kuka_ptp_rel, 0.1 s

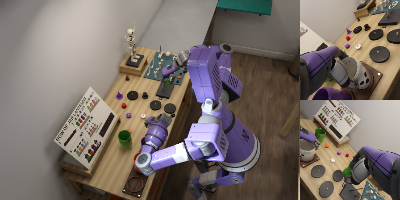R joints 64 86 -23 136 81 -70 30, 403 -260 304, 0 0 -100, 94 34 0, 19, tips 14 22 125, 15 68 125, 6 45 63, -10 43 56. L joints 89 32 -90 126 29 -81 73, 411 -8 117, 0 2 -100, -92 39 1, 74, tips 16 -5 125, 21 -94 126, 4 -94 125, -12 -89 122. Torso joints 436. Base. Camera 17 863 1552, 27 -58 -77, -93 -36 -6

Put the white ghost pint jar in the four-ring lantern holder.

R: GRIP(3.8)
L: PTP_REL {A1 -0.13, A2 -0.07, A3 -0.08, A4 -0.20, A5 -0.17, A6 0.14, A7 -0.02}
L: GRIP(74.7)
L: SET_thumb({thumb_x 0.0, thumb_y 4.8, thumb_z 0.0})
L: SET_index({index_x 0.0, index_y -3.3, index_z 0.0})
L: SET_middle({middle_x -0.1, middle_y -2.2, middle_z 0.1})
L: SET_ring({ring_x 0.0, ring_y -2.1, ring_z 0.0})
